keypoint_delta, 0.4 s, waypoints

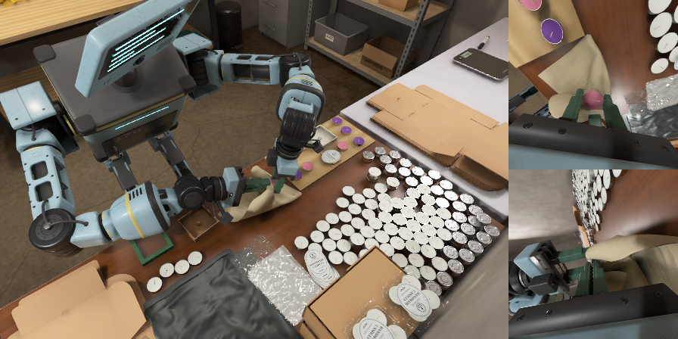R 18 682 536, 91 25 32, -24 97 -8, 3. L 50 695 548, -20 98 -6, 4 -6 -100, 36. Base. Camera 789, -1 76 65, 100 2 0

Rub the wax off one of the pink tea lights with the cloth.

R501500500501496499499505498 L501501494523506512475495488
